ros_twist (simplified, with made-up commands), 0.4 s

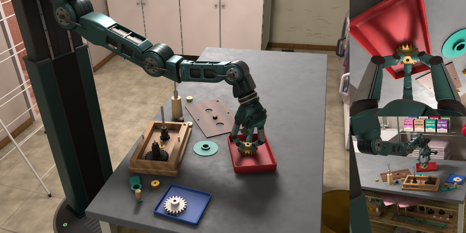R 683 165 36, -9 5 -99, -99 13 10, 18, tips 0 -17 152, 15 9 152, -15 9 152. Base. Camera 1213 -666 747, -61 59 -52, 73 68 -7

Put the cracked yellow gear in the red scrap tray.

twist: {linear: {x: 0.000, y: 0.001, z: -0.012}, angular: {x: 0.00, y: 0.00, z: 0.00}}
gripper: {position: 0.003}
thumb: {thumb_x: 0.000, thumb_y: -0.016, thumb_z: 0.007}
index: {index_x: 0.013, index_y: 0.013, index_z: 0.007}
middle: {middle_x: -0.013, middle_y: 0.013, middle_z: 0.007}
cmd_vel: {linear: {x: 0.000, y: 0.000}, angular: {z: 0.000}}
